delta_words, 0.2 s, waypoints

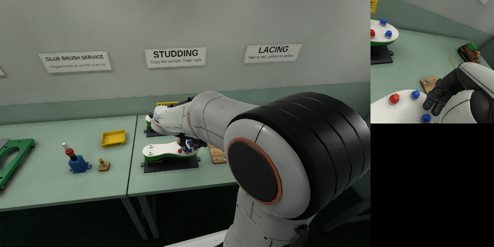R 23 616 519, 1 100 -2, 73 1 68, 22, tips 21 45 177, 34 88 178, 9 88 178, -14 57 94, -30 56 84. Base. Camera 761, 0 67 75, 100 0 0

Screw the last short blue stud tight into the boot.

R up 1 near 3 tipaway 1 ccw 35 tipleft 1 open 1t500499500i500500500m500500500r500500499l501500500 B501501500
